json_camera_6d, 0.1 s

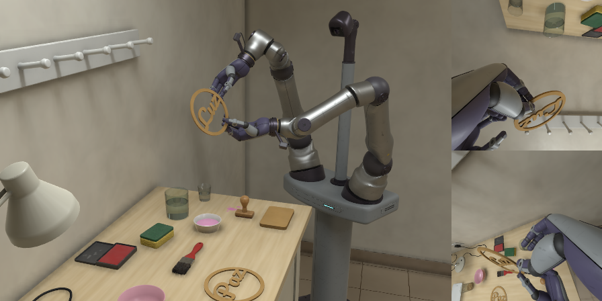R -18 -197 1601, -21 72 -66, -70 35 62, 28, tips 16 29 137, 24 73 138, 5 74 137, -14 74 134. L 4 -91 1559, -77 -34 -54, 64 -39 -66, 0, tips 17 -42 137, 23 -58 138, 6 -57 137, -12 -54 134. Camera 732, -1 -95 -32
{"right": {"position": [-0.018, -0.197, 1.601], "rotation": [-0.681, -0.592, -0.431, -0.700, 0.354, 0.620], "gripper": 0.028, "thumb": [0.016, 0.029, 0.137], "index": [0.024, 0.073, 0.138], "middle": [0.005, 0.074, 0.137], "ring": [-0.014, 0.074, 0.134]}, "left": {"position": [0.004, -0.091, 1.559], "rotation": [-0.016, 0.855, -0.519, 0.643, -0.388, -0.660], "gripper": 0.000, "thumb": [0.017, -0.042, 0.137], "index": [0.023, -0.058, 0.138], "middle": [0.006, -0.057, 0.137], "ring": [-0.012, -0.054, 0.134]}}

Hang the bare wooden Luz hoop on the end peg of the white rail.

{"right": {"position": [-0.021, -0.198, 1.587], "rotation": [-0.708, -0.610, -0.355, -0.658, 0.387, 0.646], "gripper": 0.028, "thumb": [0.016, 0.029, 0.137], "index": [0.024, 0.073, 0.138], "middle": [0.005, 0.074, 0.137], "ring": [-0.014, 0.074, 0.134]}, "left": {"position": [0.004, -0.091, 1.559], "rotation": [-0.020, 0.854, -0.521, 0.642, -0.388, -0.661], "gripper": 0.000, "thumb": [0.017, -0.062, 0.129], "index": [0.022, -0.044, 0.132], "middle": [0.005, -0.054, 0.136], "ring": [-0.012, -0.051, 0.133]}}
